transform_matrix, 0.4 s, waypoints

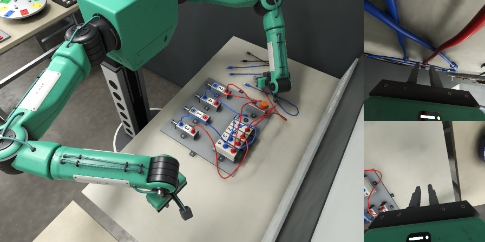R 566 -440 214, 1 1 -100, -12 -99 -1, 20. L 501 398 25, -64 52 -57, -63 -78 0, 28. Base. Camera 731 -589 956, -35 45 -82, 80 60 -1
right matrix: 0.992 -0.124 0.013 0.566 -0.125 -0.992 0.013 -0.440 0.012 -0.014 -1.000 0.214; gripper: 0.020
left matrix: 0.441 -0.630 -0.639 0.501 -0.355 -0.777 0.520 0.398 -0.824 -0.002 -0.566 0.025; gripper: 0.028
base: 0.000 0.000 0.000

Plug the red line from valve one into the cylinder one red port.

right matrix: 0.992 -0.124 0.013 0.566 -0.124 -0.992 0.012 -0.440 0.012 -0.014 -1.000 0.214
left matrix: 0.441 -0.630 -0.639 0.500 -0.355 -0.777 0.520 0.398 -0.824 -0.002 -0.566 0.014
base: 0.000 0.000 0.001
